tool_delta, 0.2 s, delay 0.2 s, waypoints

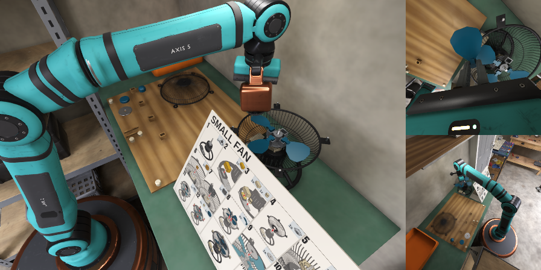R 123 412 503, 0 100 1, 97 0 -24, 15. Base. Camera 637, -3 74 67, 100 5 0

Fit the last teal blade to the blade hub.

R472570501499499558485 B500500500
